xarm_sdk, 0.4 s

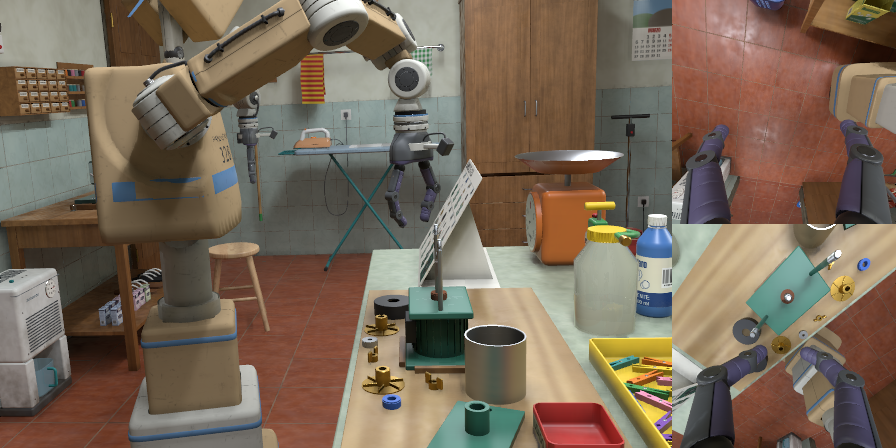R 419 -234 251, 0 0 -100, -86 -51 0, 38, tips 0 -28 146, 0 27 147. L 166 714 231, 0 0 -100, 0 -100 0, 126, tips 0 75 146, 0 -74 147. Base. Camera 117 -1365 470, 14 97 -19, 99 -15 -5
right.set_servo_cartesian([419.5, -234.0, 251.4, -179.8, 0.1, -59.6])
right.set_gripper_position(258)
right.move_thumb(0.0, -27.9, 146.2)
right.move_index(0.0, 26.9, 147.0)
left.set_servo_cartesian([166.0, 714.1, 231.4, 179.9, 0.1, 0.0])
left.set_gripper_position(850)
left.move_thumb(0.0, 74.6, 146.0)
left.move_index(0.0, -74.1, 146.5)
base.move(0.0, 0.0, 0.0)

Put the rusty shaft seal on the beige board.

right.set_servo_cartesian([444.4, -282.6, 226.8, -180.1, -0.1, -59.7])
right.set_gripper_position(257)
right.move_index(0.0, 27.0, 147.0)
left.set_servo_cartesian([166.5, 713.6, 231.6, 179.9, 0.1, 0.0])
base.move(0.0, -0.1, 0.0)
